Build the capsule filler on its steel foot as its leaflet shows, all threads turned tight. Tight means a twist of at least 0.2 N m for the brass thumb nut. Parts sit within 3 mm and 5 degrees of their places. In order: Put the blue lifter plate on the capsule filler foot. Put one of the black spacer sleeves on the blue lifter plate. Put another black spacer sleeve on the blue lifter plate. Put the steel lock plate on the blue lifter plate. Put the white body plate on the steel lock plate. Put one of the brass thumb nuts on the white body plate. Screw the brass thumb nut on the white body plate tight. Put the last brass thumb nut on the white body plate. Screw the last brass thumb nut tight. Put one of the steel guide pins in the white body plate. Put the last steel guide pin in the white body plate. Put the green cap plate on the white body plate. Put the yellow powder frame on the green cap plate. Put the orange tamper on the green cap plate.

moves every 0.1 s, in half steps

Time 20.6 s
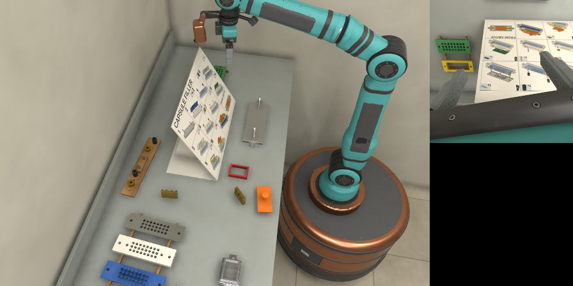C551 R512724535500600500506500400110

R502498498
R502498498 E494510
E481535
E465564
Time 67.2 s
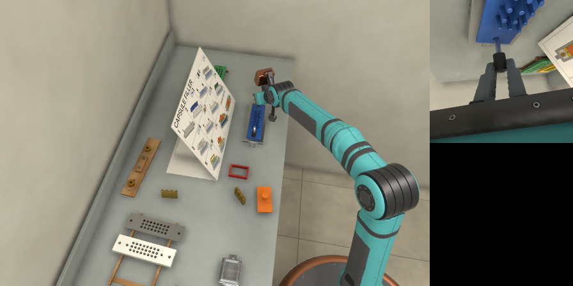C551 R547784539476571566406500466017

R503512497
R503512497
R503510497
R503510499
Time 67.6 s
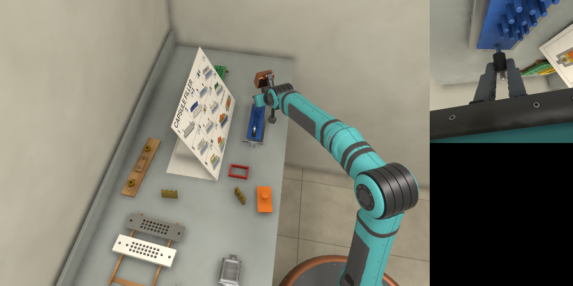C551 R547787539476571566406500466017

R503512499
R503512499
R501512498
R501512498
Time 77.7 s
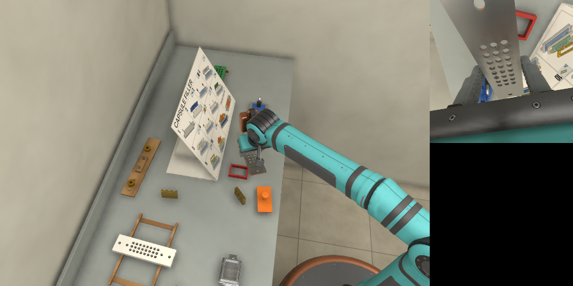C551 R533773461492594532403499477056

R537500638502532499500
R532498638502530498500
R528496638502530500500
R526496638502530500500
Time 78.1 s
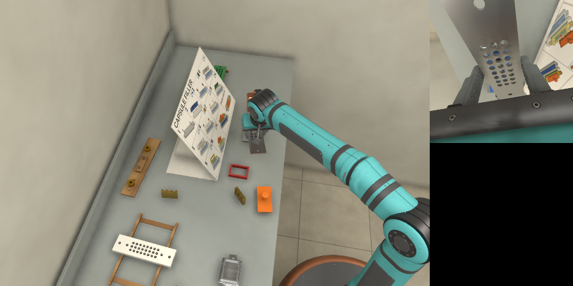C551 R537773481497594533400500492056

R526500638502530500500
R524504639502528500500
R522512634500530500500
R521520625500528500500
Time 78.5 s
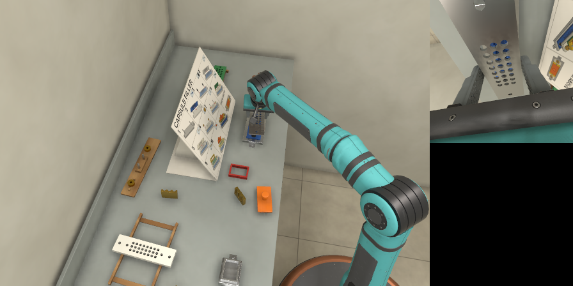C551 R542774506503594533401500512056

R517530597502522500500
R511534565
R507524531502504500500
hold
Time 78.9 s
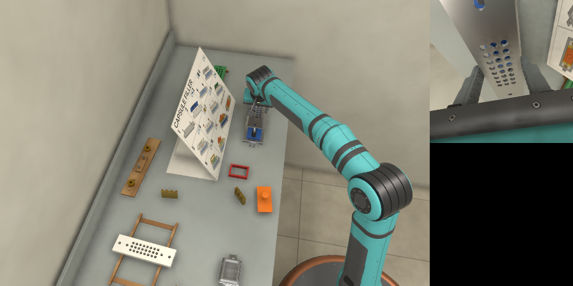C551 R543779517506594533402500519056

R503502504
R500498500
hold
hold
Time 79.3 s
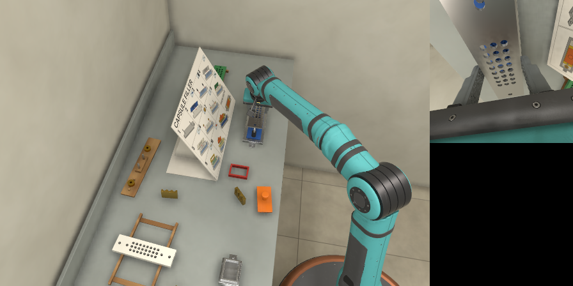C551 R543780517506594533402500519056

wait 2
R504500497
R504504497
R504508497
R502508498
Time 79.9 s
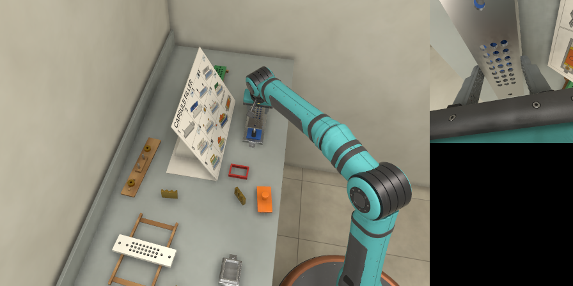C551 R543781517506594533402500519056

R502510498
R502510498
R502510500
R502510502
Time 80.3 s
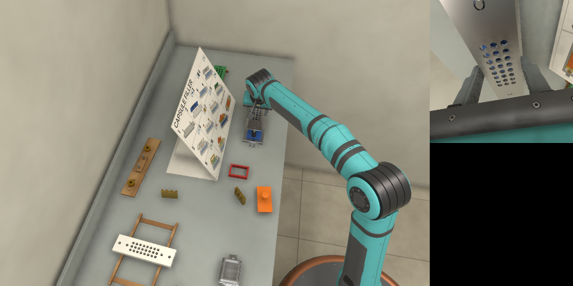C551 R543783517506594533402500519056

R502508502
R500504498
hold
R501498494502500500500
